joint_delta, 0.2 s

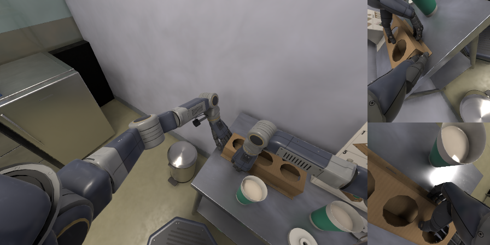R joints 45 69 -101 97 65 -82 -100, 454 -197 45, 59 -26 -77, -70 31 -64, 66, tips 14 3 124, 21 84 125, 4 84 125, -13 81 122, -28 82 109. L joints -9 66 -63 26 82 -76 -95, 555 -43 7, 16 14 -98, 49 85 20, 31, tips 55 -104 74, 26 -142 98, 3 -158 97, -19 -145 97, -40 -123 85. Torso joints 592. Base. Camera 104 18 649, 63 14 -76, 21 -98 0

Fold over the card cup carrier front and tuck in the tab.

R502497498491501503496485t503512501i500497500m500499499r500500500l500500500 L499490461534449524534486t500500500i503506506m504531526r501498497l500500500 T499 B500500500
